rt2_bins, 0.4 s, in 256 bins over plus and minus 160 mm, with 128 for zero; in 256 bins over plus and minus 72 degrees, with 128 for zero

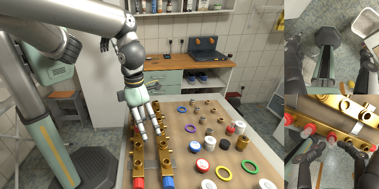R 129 -580 136, 0 0 -100, -29 -96 0, 24, tips 0 -22 145, 23 103 129, 0 20 147, -23 101 131. L 408 -47 239, 0 0 -100, 0 -100 0, 126, tips 0 76 145, 23 -74 147, 0 -74 147, -23 -74 147. Base. Camera -132 -882 482, 60 61 -52, 70 -71 -4

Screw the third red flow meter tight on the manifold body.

0 127 127 128 128 128 129 217 128 131 128 128 128 128 128 125 128 128 128 128 128 128 128 128 128 128 0 128 128 128 128 128 128 128 128 128 128 128 128 128 128 128
